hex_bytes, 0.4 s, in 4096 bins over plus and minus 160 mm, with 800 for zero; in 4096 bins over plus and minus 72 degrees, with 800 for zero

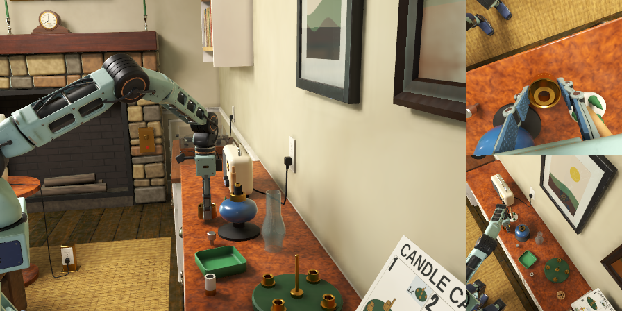R -97 499 1322, -1 100 -1, -7 1 100, 58. Camera 542, -1 24 97, 100 3 0

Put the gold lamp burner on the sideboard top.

7FB80185F80580181FAA3
